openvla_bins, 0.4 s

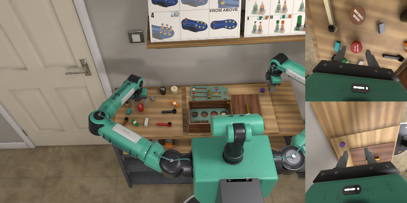R 684 -87 1838, 9 59 80, -3 80 -60, 53. L -80 12 1945, 9 59 80, 100 -4 -8, 64. Base. Camera 1637, -9 -59 -80

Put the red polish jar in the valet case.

128 128 128 128 128 128 123 131 142 147 128 128 128 147 128 128 128
